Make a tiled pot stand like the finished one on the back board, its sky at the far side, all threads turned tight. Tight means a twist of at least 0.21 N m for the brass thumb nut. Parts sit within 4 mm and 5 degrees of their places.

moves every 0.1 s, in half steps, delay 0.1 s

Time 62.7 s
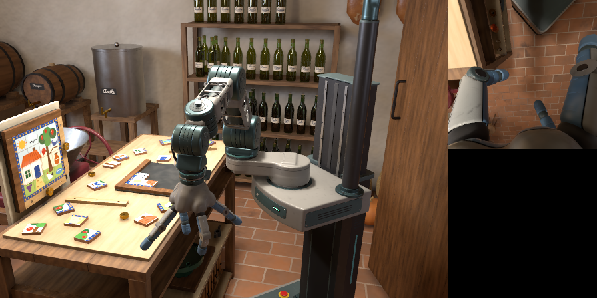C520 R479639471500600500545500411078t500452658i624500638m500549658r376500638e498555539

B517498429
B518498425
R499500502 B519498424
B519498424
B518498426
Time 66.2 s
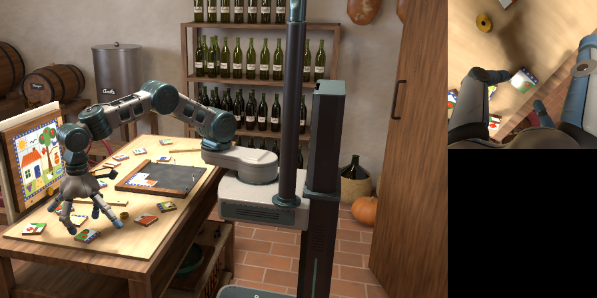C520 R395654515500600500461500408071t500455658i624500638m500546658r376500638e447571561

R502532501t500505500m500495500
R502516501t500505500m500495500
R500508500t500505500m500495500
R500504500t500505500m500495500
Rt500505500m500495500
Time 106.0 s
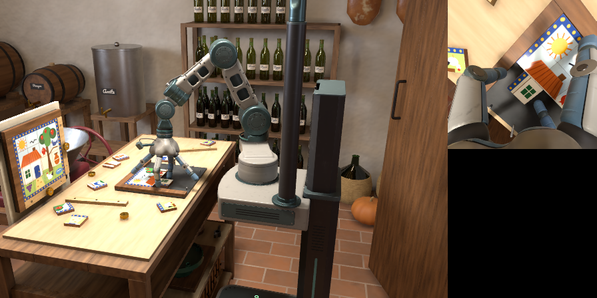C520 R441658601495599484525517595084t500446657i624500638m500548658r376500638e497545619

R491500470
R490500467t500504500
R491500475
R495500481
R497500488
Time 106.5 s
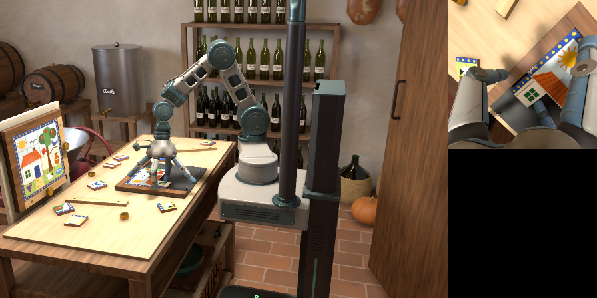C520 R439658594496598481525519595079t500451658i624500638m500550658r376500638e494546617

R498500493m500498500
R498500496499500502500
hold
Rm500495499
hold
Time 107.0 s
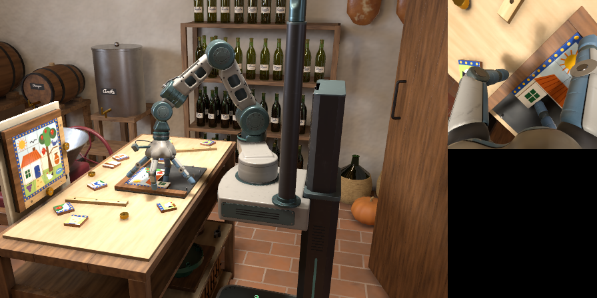C520 R439658592495598481525520595081t500451658i624500638m500551658r376500638e494546617

R500500500m500494499
R502498507503500500500
R503494515506500499500m500494499
R503474512m500495500
R501458508501496498500m500500501
R498464526503482500500m500502501
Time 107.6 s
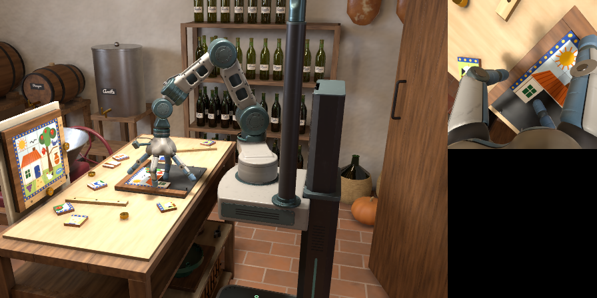C520 R440654595495598483525517595075t500451658i624500638m500545657r376500638e496545617

R492482552504466498500m500503500
R489496583506446499500
R487500604507432501500
R486500619509422502500
R485500623509418502500e485518532
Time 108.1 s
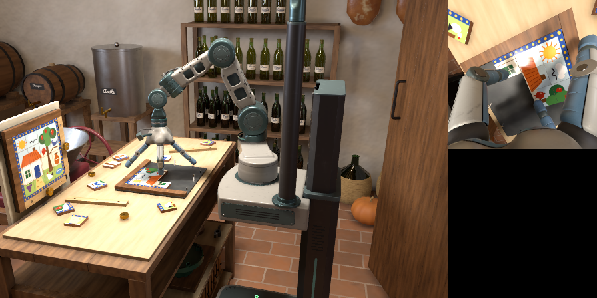C520 R437650614502599487481513597078t500451658i624500638m500548657r376500638e496545622

R487500624509418502500e487522533
R487500624509418505500
R487500624508418506500
R487502621508418506500
R487504614507424508500
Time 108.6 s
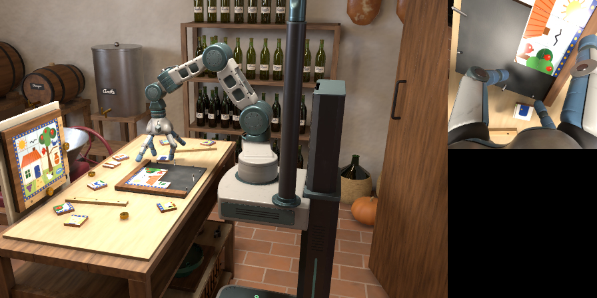C520 R434650647504600496418506557078t500451658i624500638m500548657r376500638e492550631

R490506601505434506500
R493508578504450505500
R493506551504466505500
R496504525503484502500
R498502509502496501500
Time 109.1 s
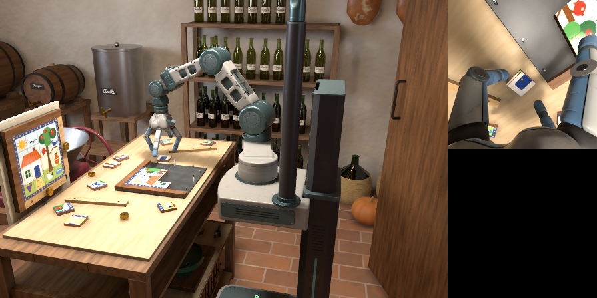C520 R432652668500600499401500512078t500451658i624500638m500548657r376500638e490554640

hold
R500500500502500501500
hold
hold
R500528497t500505500m500495500
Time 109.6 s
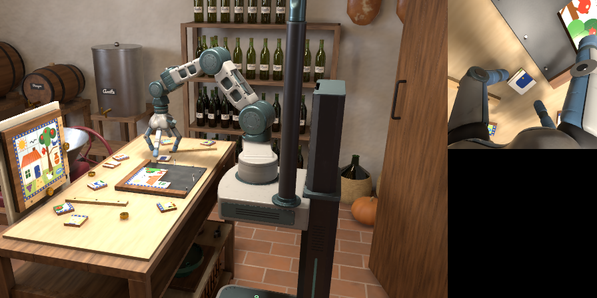C520 R432652669500600500401500511078t500451658i624500638m500548657r376500638e490554640

R500554497e487524507
R500552497t500505500m500495500
R500532500t500505500m500495500
R501518498t500505500m500495500
R500510500t500505500m500495500
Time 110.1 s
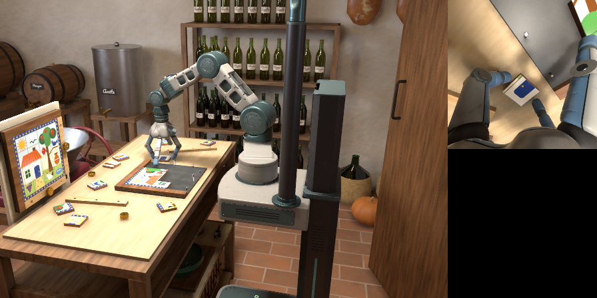C520 R432662668500600500401500512064t500459658i624500638m500542657r376500638e487558642

Rt500505500m500495500
Rt500505500m500495500
Rt500505500m500495500
Rt500505500m500495500
Rt500501500m500499500
Rt500506498i498500502m500491497r501500501
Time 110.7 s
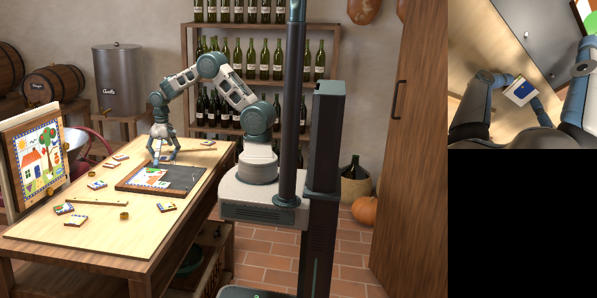C520 R432662668500600500401500512053t500464658i624500638m500536658r376500638e487559642

Rt500512495i494500505m500482493r505500504
Rt500516493i493500506m500476490r507500506
Ri493500505m500477491r507500506
Rt500514495i493500505r507500505
Rt500513496i505500496r497500497
Ri508500493m500481493r497500497
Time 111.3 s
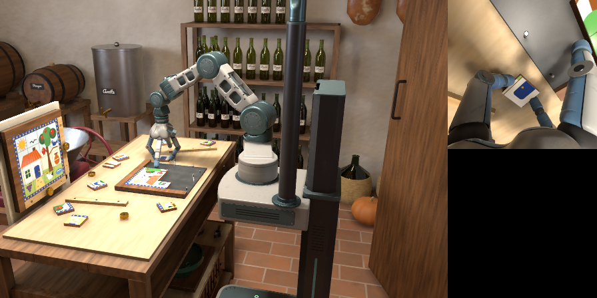C520 R431663668500600500401499511049t500466656i615500645m500534657r384500645e487559642

Rr494500495
Ri505500495r494500494
Ri504500496r494500494
Rr495500495
hold
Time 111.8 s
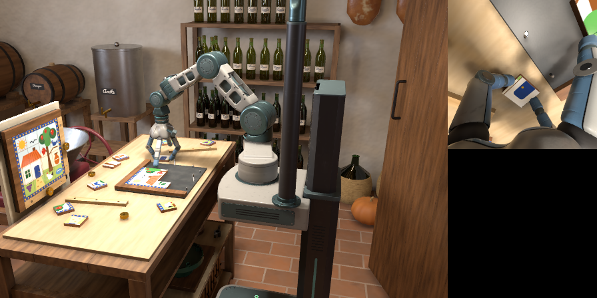C520 R431663668500600500401500511049t500466657i624500638m500535657r377500638e487559642

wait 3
R500480500
R501456496500496500500
R506440476500482500500
R514442453498464499500
R521464428498444499500
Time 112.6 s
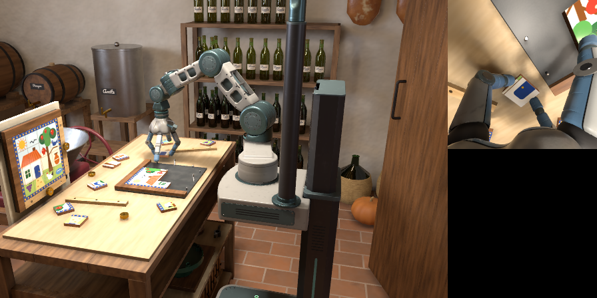C520 R432655666499600500400499506049t500467657i624500638m500535657r376500638e490555639

R526488408500430500500
R528498395501422498500
R530498389501418498500
R530500389498416499500
R529500391498418499500
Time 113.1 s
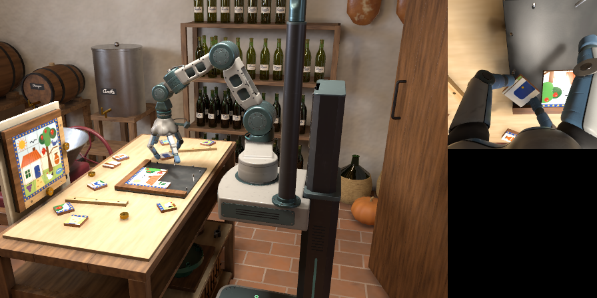C520 R439650642500600501416500445049t500467657i624500638m500535657r376500638e499547628

R527504400498424499500
R525506413498434499500e517498472
R519506434498450499500
R513506454500466500500
R506504476500482500500
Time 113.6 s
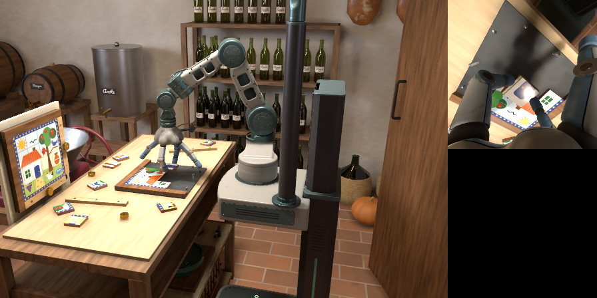C520 R446651618500600500467500406049t500467657i624500638m500535657r376500638e505544620

R502500494498494499500
hold
R500500500
R498504499
R500520500
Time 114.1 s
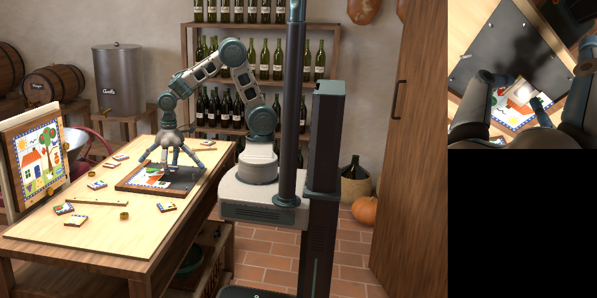C520 R447652615500600500475500403049t500467657i624500638m500535657r376500638e505544619

R500538503
R500540503
R500530500
R500516500
R500506500
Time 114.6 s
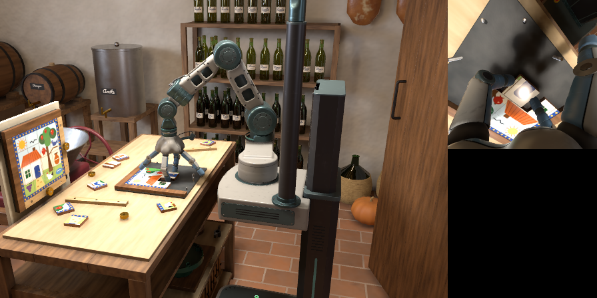C520 R446660615500600500474500403049t500467657i624500638m500535657r376500638e500546619

R494500501
R490500503
hold
hold
hold
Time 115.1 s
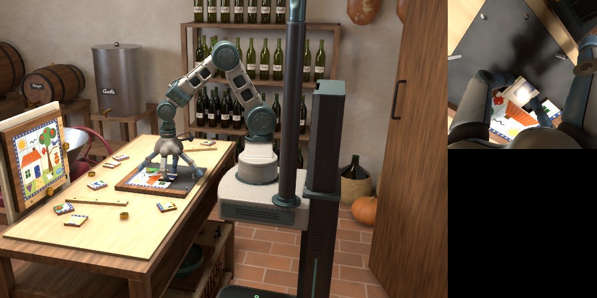C520 R445660615500600500474500403049t500467657i624500638m500535657r376500638e499547619

Rt500507498i501500499m500490497r499500499
Rt500499500i500500501m500500499r499500500
Rt500498500i501500500m500502500r499500500
R499498502499500502500t500496500i499500500m500504500r501500500
R499494502490500503500t500490500i499500500m500510500r501500500
R500490503481500505500t500487500m500512500r501500500
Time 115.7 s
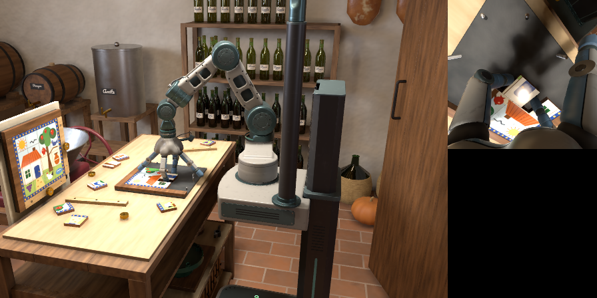C520 R445660615500600499474499403055t500464657i624500638m500538657r375500638e499547619

R502490501474500508500t500491500m500508500
R501490496474500508500i501500500r500500501
R495494484r501500501
R491498473494498501500r499500500
R490500467
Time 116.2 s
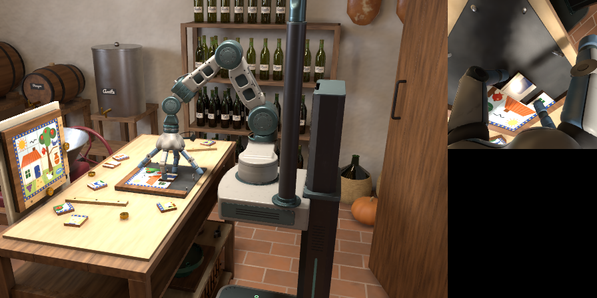C520 R445658614495598482475481405077t500452657i624500638m500548657r377500639e502547624

R491500470
R492500474t500500501
R493500479
R497500488
R498500493
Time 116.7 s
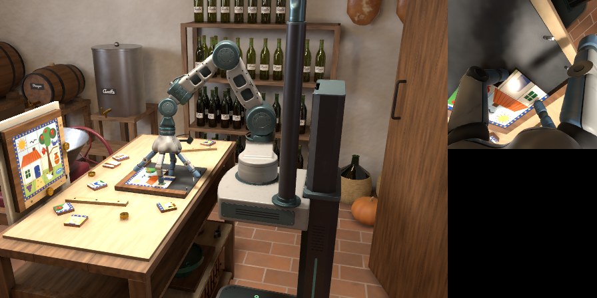C520 R443658606495598481475481405078t500451658i624500638m500548657r376500638e500547622

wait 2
Rt500503499
Rt500504499
hold
R502500507501500498500t500504499
R503494512504500498500t500505499
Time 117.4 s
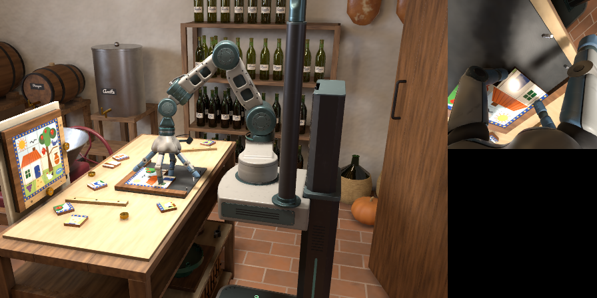C520 R442658606495598482475481405079t500450658i624500638m500548657r376500638e499547621

R501474511
R499458504502504501500t500499500
R481464488502518501500t500498501
R459482471503534500500
R432494454504552498500
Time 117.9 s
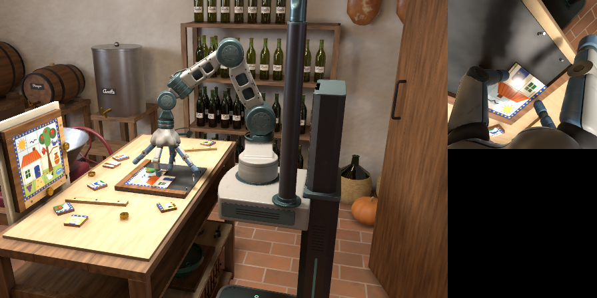C520 R440651606494599484467483407077t500452657i624500638m500548657r376500638e503545621

R415498444507566498500e440518466
R405500436507576498500e431524459
R402502434506580499500e422526454
R399502434506580499500e414534448
R398500433505580496500
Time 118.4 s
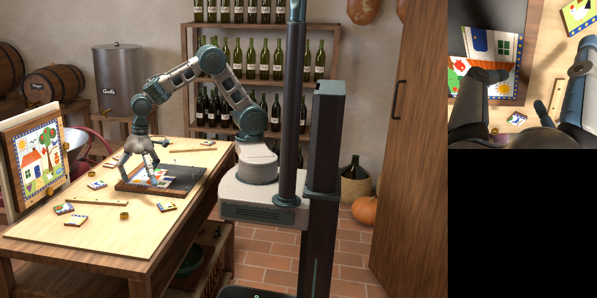C520 R419651592490599494421488440077t500452658i624500638m500548657r376500638e486549612

R400500433505580496500
R399500431505580496500
R398500433504580495500
R399500434501580496500
R399502434501580496500
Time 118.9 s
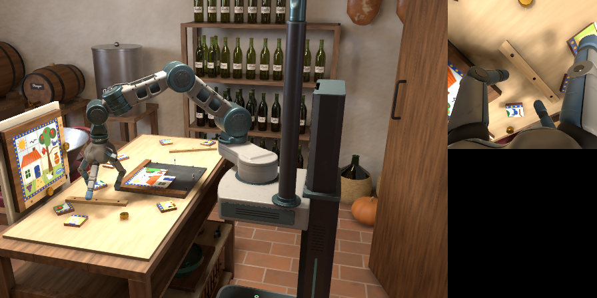C520 R390650573496600505402495517077t500452658i624500638m500548657r376500638e459561596

R399502434501578496500
R406504439500572497500
R418506449500564497500
R438506462498548499500
R458508472500532500500
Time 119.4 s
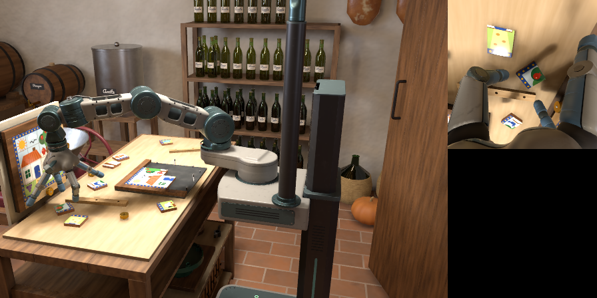C520 R366651558506600505433500574077t500452658i624500638m500548657r376500638e433579577

R479504488499516502500
hold
R499500502
hold
R498500499502500501500
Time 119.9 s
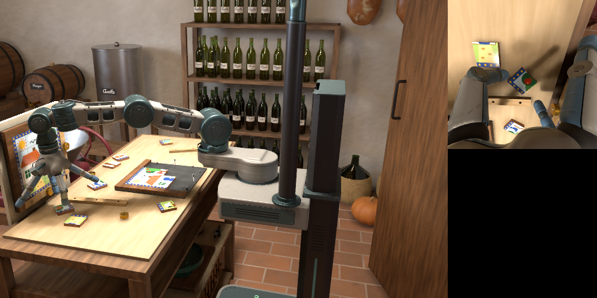C520 R362652555506600504441500581077t500452658i624500638m500548657r376500638e427585572

hold
R502514501t500505500m500495500
R502544501e501536511
R500554503500502500500t500505500m500495500e500544513
R500542503t500505500m500495500e495532509
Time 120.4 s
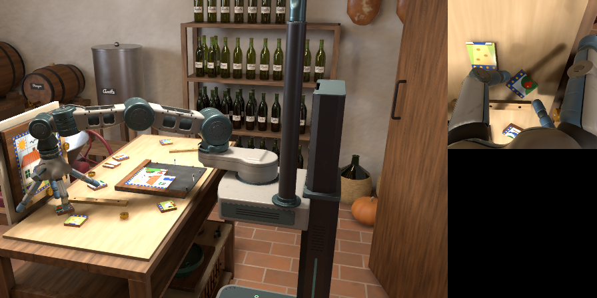C520 R362658555506600505441500581069t500456658i624500638m500544657r376500638e427587572

R501522498t500505500m500495500e501516506
R500512500t500505500m500495500e502508504
Rt500506500m500495500e499504502
R499504502m500495500
Rt500506500m500495500
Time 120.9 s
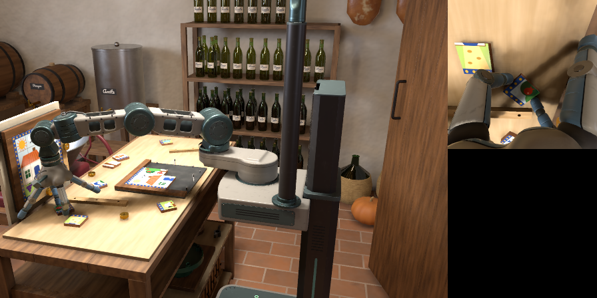C520 R362662555505600504442500581054t500464658i624500638m500537657r376500638e427592574

Rt500506500m500501500
Rt500506498i499500501m500492498r501500501
Rt500511496i496500504m500483494r504500504
Rt500514494i493500506m500474490r507500506
Rt500514494i493500506m500476490r507500506
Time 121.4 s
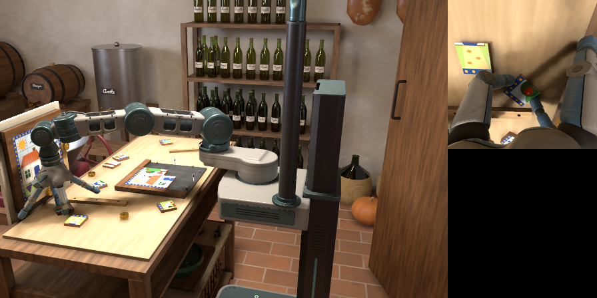C520 R362662555505600504442500581050t500467657i622500640m500536657r378500640e427592574

Rt500515494i493500505m500475490r507500505
Ri493500505m500476490r507500505
Ri493500505r507500505
Rt500514496i505500496r494500495
Ri506500495r494500495
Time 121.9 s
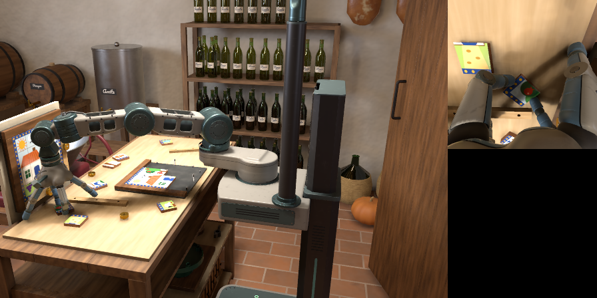C520 R362662555505600504442500581049t500467657i612500648m500535657r388500648e427592574

Ri505500496
Rt500511496i506500495r494500495
Ri506500494r493500494
Ri506500495r493500494
Rt500512496i506500495m500477491r495500495
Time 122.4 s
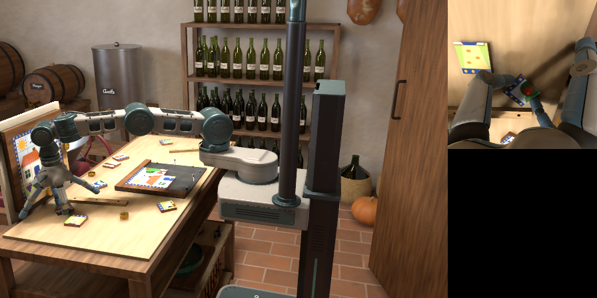C520 R362662555505600504442500581049t500467657i621500640m500535657r377500639e427592574

hold
hold
hold
R501480498
R505456504500498500500
R518440519500484500500
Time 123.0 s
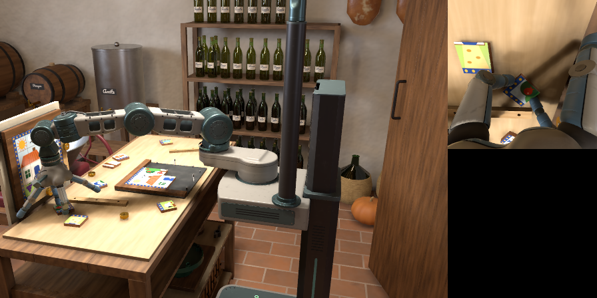C520 R362661555506600504442500581049t500466657i626500636m500535657r375500637e427591574

R534442544500470500500
R553462569500454500500
R568486586501440498500
R579498594501432498500
R580498595500430497500
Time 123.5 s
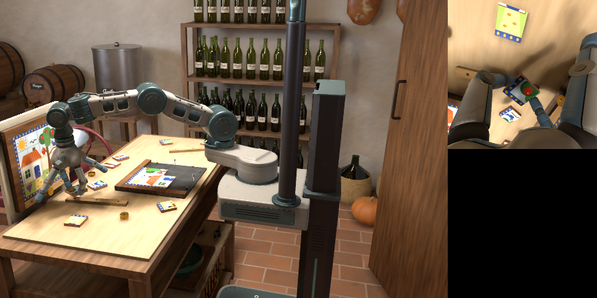C520 R372651569503600506419499558049t500466657i627500636m500534657r375500637e438575585

R582498600500430497500
R581498601501430498500
R579498600501430498500
R581498598500430497500e585466564
R582500600500430497500
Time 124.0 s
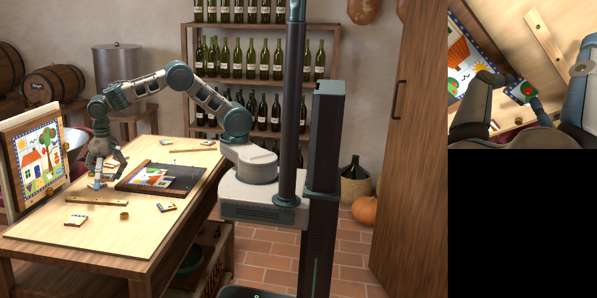C520 R392650592499600507400499503049t500466657i627500636m500534657r375500637e460560604

R581500601501428498500
R579498600500428500500
R579500600501430498500
R582498600501430498500
R579500597501430498500
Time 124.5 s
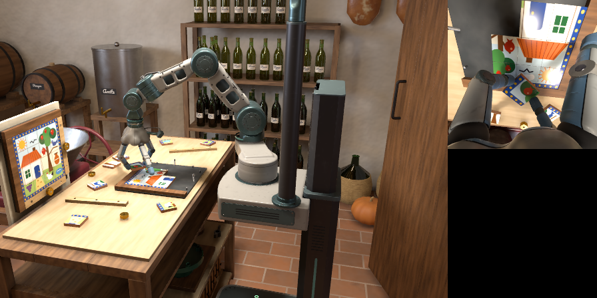C520 R415650622495600505424499435049t500466657i627500636m500534657r375500637e482552619

R572502589500436500500
R564506580501444498500
R549506561501458498500
R531506542501470498500
R517504521
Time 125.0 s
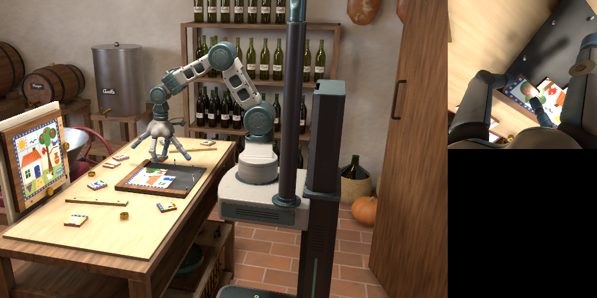C520 R433651644493600502468500405049t500466657i627500636m500534657r375500637e497548628

hold
R500498500500500500500
hold
hold
R501520498e493514502
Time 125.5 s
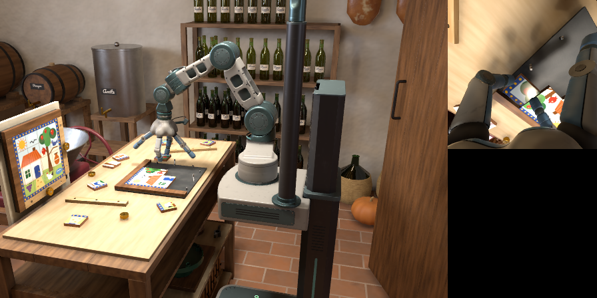C520 R435652646493600502475500403049t500466657i627500636m500534657r375500637e499548630

R500540497
R500540497
R498528499
R500516500
R502508501
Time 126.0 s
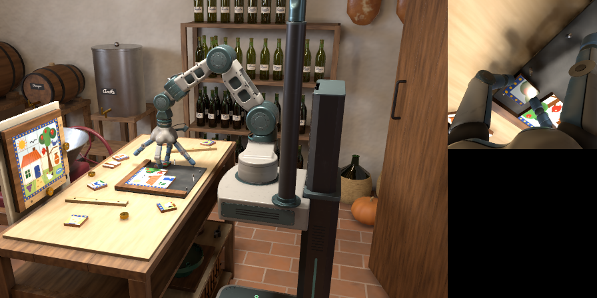C520 R435660646493600502475500403049t500466657i627500636m500534657r375500637e496551630

hold
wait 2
Rt500506498i501500499m500488496r499500500
Rt500499500i500500501m500499500r499500500
Rt500498500m500502500r501500501
Rt500496500m500504500r500500499
